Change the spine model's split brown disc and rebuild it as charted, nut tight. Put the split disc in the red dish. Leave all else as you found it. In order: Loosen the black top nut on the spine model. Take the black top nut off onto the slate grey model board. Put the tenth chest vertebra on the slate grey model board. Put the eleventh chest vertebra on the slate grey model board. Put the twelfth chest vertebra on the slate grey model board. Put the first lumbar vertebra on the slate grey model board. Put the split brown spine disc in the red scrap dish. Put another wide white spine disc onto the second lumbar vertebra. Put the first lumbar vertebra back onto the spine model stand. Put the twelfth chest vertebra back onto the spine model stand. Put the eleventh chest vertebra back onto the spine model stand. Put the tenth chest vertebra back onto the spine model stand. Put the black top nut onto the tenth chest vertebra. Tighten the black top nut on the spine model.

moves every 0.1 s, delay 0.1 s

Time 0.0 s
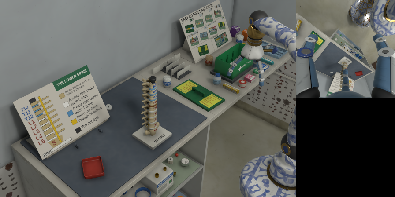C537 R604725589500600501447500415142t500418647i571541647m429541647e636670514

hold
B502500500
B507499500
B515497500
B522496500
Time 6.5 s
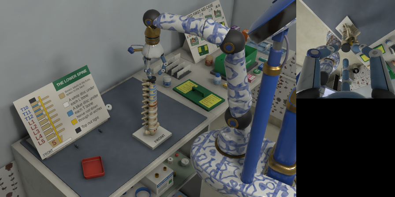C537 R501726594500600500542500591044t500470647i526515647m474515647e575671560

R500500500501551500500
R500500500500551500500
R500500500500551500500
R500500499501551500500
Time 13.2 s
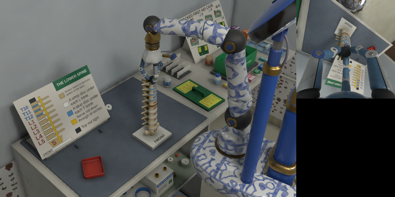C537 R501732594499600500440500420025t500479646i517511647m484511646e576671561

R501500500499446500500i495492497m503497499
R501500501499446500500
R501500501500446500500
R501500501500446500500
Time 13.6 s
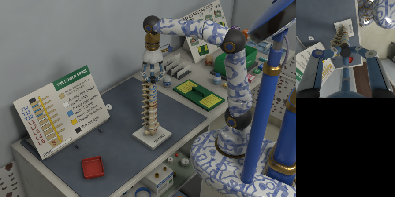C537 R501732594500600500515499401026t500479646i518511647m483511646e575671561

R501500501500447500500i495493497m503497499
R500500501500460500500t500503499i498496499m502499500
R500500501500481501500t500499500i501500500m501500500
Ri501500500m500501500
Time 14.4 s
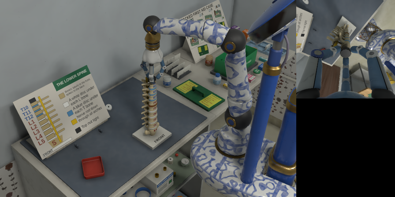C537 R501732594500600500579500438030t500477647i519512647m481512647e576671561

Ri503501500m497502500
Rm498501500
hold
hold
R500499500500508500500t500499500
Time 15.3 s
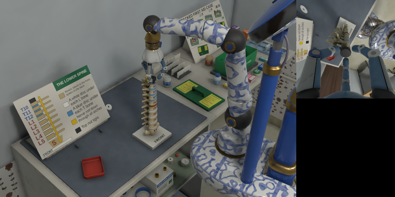C537 R501732594500600500560500420038t500473646i523514647m477514646e576671561

R500500500500556499500
R500500500501556499500m499500500
R500500500501556500500
R500500499500556500500
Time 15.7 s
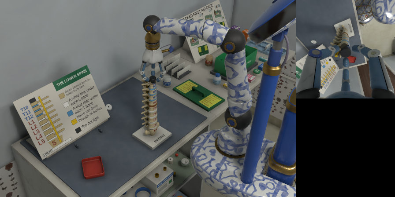C537 R501732594500600500484500401038t500473646i523514647m477514646e575671561

R500499500500555500500
R500500501500555499500
R500500500500556500500
R500500500501556500500
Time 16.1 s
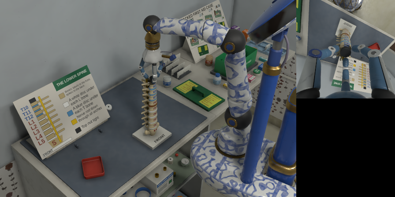C537 R501732594500600500417500444038t500473646i523514647m476514646e575671561

R500499500501556500500
R500499500500556500500
R501500500500556500500
R500500500500555500500
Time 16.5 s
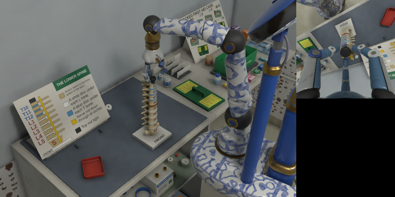C537 R501732594500600500403500522038t500473646i523514647m476514646e575671560

R500500500500555500500
R500500501500556500500
R500500500501556499500
R500500500501556499500
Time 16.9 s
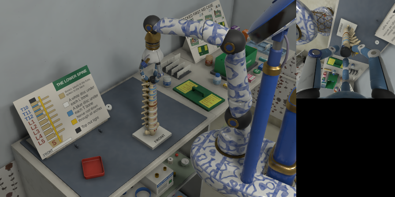C537 R501732594500600500449500586038t500473646i523514647m476514646e575671560

R500500500500555500500
R500499500500555500500
R501499500501556500500
R500500500501555500500
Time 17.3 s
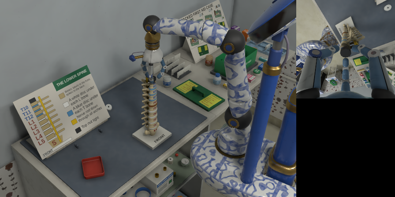C537 R501732594500600500527500596038t500473646i523514647m476514646e575671560

R500500500501555500500
R500500500500555500500
R500500500500556500500t500502500i497498500m502499500
R500500500501556500500t500505500i495497500m504497500
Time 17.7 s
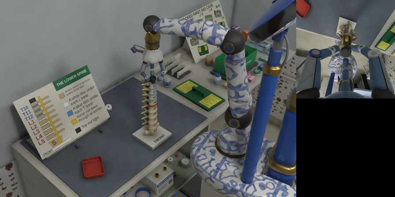C537 R501732594500600500588500547038t500473646i523514647m476514646e575671559

R500500500501552500500i495497500
R500499500500533500500t500505500i495497500m504497500
R500499500500513500500t500505500i495497499m504498500
Rt500502500i499499499m504498500
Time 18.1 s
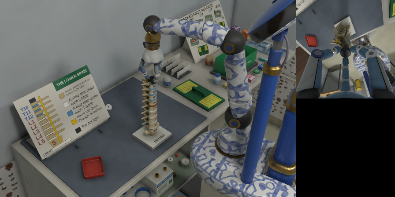C537 R501732594500600500598500480029t500478647i519511647m480511647e575671559

Rt500502499i495498498m503498499
R501500500500495500500t500505497i491495495m507496496
R500500500500476500500t500506497i489494495m508495496
R500500500500456500500t500505498i492496497m506497497
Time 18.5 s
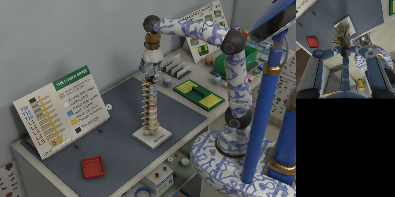C537 R501732594500600500598500480026t500479647i518510647m481510647e575671559

R500499500499445500500i493496497
R500499500499443500500i493495497
R500500500500443500500i492495497m508497497
R501500499500443500500t500505498
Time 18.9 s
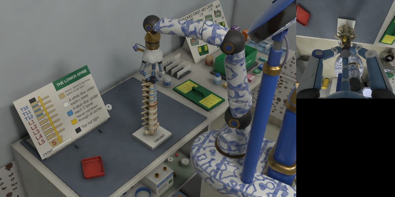C537 R501732594500600500591500540026t500479646i517510647m481510646e575671559

R501499499499443500500
R500500500499443500500m507497497
R500500500499443500500
R501500500499442500500
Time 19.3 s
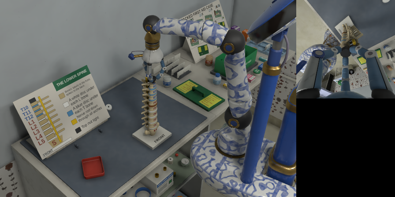C537 R501732594500600500522500598026t500479646i517510647m481510646e575671560

R501500500499442500500
R501500500500443501500
R500500500500443500500
R500500500499443500500
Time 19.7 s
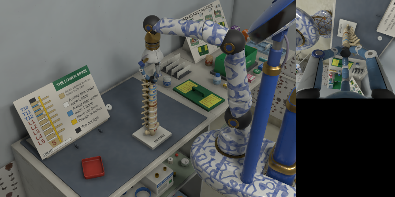C537 R501732594500600500442500581026t500479646i517510647m481510646e575671560

R500500500499443500500
R501500500500443500500i494494497m508498497
R501500500500443500500
R500500501499443500500
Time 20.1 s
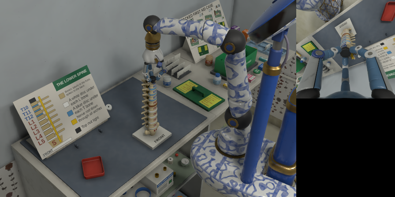C537 R501732594500600500403500522025t500479646i517510647m481510646e575671560

R500500501499443500500
R500500500500443500500
R500500500500442500500
R500500500500442500500
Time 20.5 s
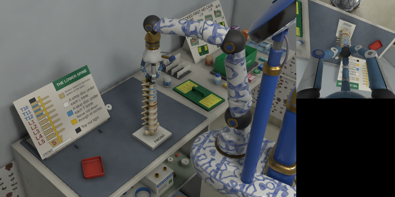C537 R501732594500600500424500435026t500479646i518510647m482510646e575671560

R500500500500443500500
R500500500499443500500i492495496m507497497
R500500500499443500500
R500500500500447501500t500504498i494497497m505498498
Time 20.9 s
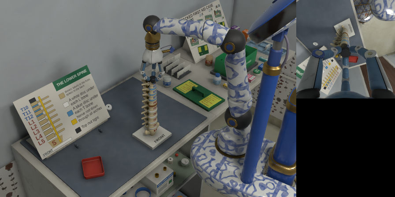C537 R501732594500600500487500401026t500479646i518510647m482510646e575671561

R500500500500466501500t500501499i498499499m502499499
Rt500499500i501500500m500501500
R500500500500498500500t500499500m499501500
Rt500498500i502500500m499501500
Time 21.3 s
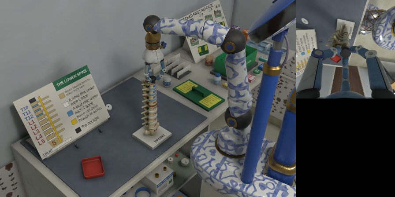C537 R501732594500600500547500412027t500478646i518511647m481510646e575671561

Rt500497500i502501500m498502500
Rt500496500i504502500m497502500
Ri504503500
hold
hold
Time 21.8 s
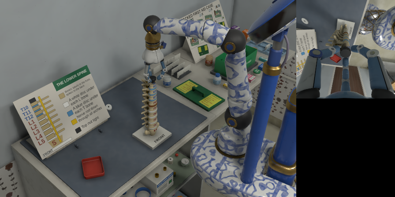C537 R501732594500600500547500412034t500474646i522512647m478512646e576671561

hold
hold
R500499500500521500500
R500499500500543500500
R500500500500552500500
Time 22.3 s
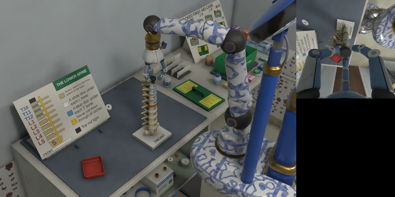C537 R501732594500600500544500410038t500473646i524514647m477513646e576671561

R500500500500552499500
R500500500500553499500
R500500500501553500500
R500500500501553500500
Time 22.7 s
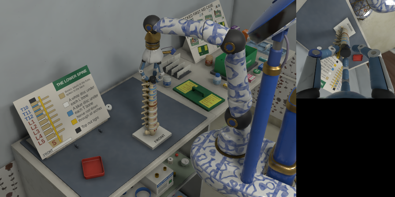C537 R501732594500600500471500404038t500473646i524514647m477513646e575671560

R500500500500553500500
R500500500500553500500
R500500500500553499500
R500499500500553499500
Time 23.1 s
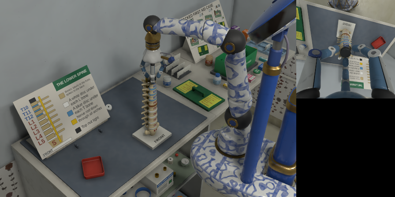C537 R501732594500600500412500452038t500473646i524514647m477513646e575671560

R500500501500553500500
R500500500501553500500
R500500500501553500500
R500500500500553500500
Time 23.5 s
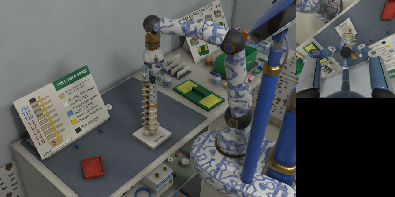C537 R501732594500600500407500536038t500473646i524514647m477513646e575671560

R500500500500553500500
R500499500501553500500
R500499500501553500500
R500500500500552500500
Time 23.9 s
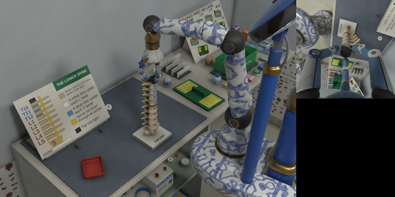C537 R501732594500600500459500591038t500473646i524514647m477513646e575671560

R501500500500553500500
R500500500500553500500
R500500500501553500500
R500500500501553500500
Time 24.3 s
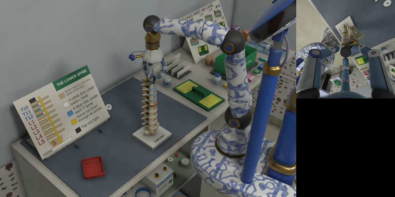C537 R501732594500600500534500594038t500473646i524514647m477513646e575671559

R500499500500552500500
R500499500500553500500
R500500500501553499500t500502500i497498499m502499500
R500500500501553499500t500504500i495497499m504498500
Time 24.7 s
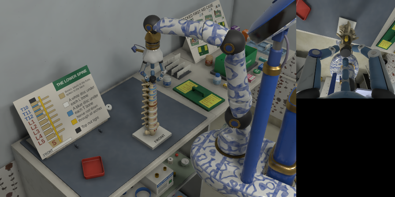C537 R501732594500600500590500543038t500473646i524514647m477513646e575671559

R500500500500549500500t500504500
R500500500500531500500t500504500i496498500m504498500
R500500500500512500500t500504500i496498500m504498500
Rt500499500m504498500
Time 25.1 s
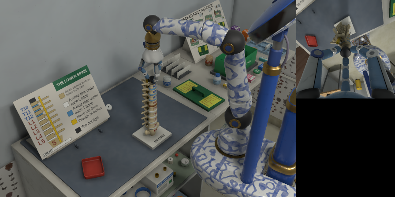C537 R501732594500600500598500480029t500478646i519511646m481511647e574671559

Rt500501500i497499499m503498499
R500500500500496500500t500505498i493496497m506496497
R500500500500477500500t500508497i491495495m509494495
R500500500500455500500i492495496m508495496
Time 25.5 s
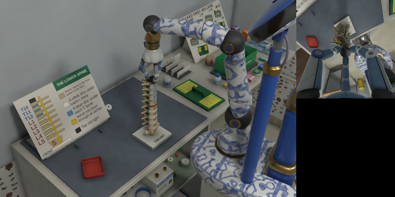C537 R501732594500600500598500480027t500478647i518510647m482511647e574671559

R500500500500445500500t500505498m508496496
R500499500499443501500i494496497m508497497
R500499500499443501500m507498497
R500500500500443500500
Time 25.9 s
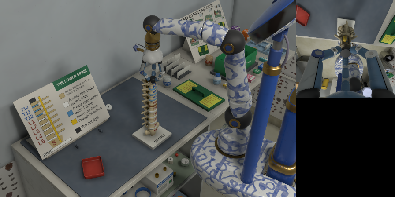C537 R501732594500600500587500550026t500479646i518511646m482510646e575671559

R500500500500443500500
R500499500499443500500
R500499500499443500500
R500500500499443500500t500504498i495495497
